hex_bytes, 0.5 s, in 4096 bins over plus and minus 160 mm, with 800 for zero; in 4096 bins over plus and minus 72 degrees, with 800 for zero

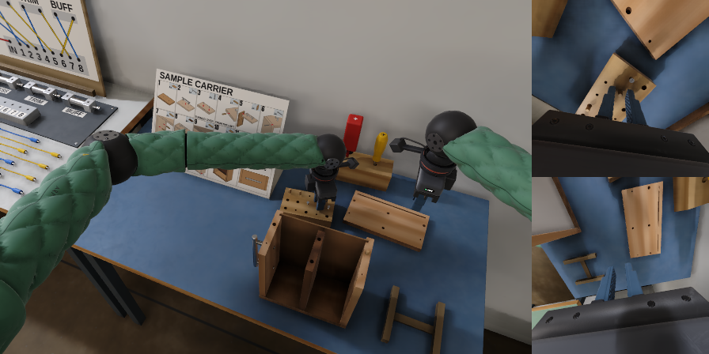R 346 701 521, 1 100 0, 38 0 92, 18. L 153 883 653, 0 100 0, 14 0 -99, 19. Base. Camera 931, 0 76 65, 100 0 0

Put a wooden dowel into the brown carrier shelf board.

800800800800800800D5B7FD80B802800800800FFA800800800
